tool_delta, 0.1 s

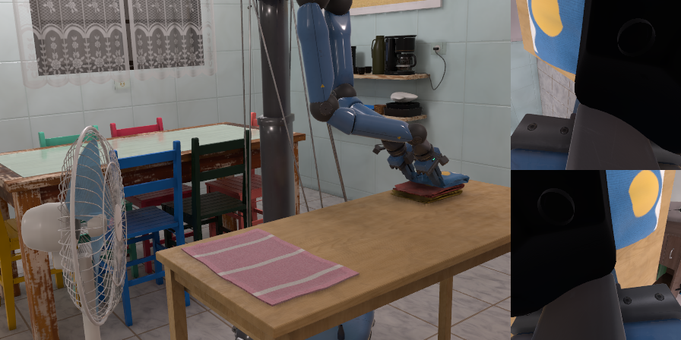R 627 495 1904, 46 81 35, 66 -58 48, 9. L 558 495 1998, 47 81 35, -66 58 -48, 10. Base. Camera 1348, -1 22 98, 100 4 0

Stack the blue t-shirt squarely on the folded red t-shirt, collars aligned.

R500499499500500500496 L500500500500500500495 B500500500
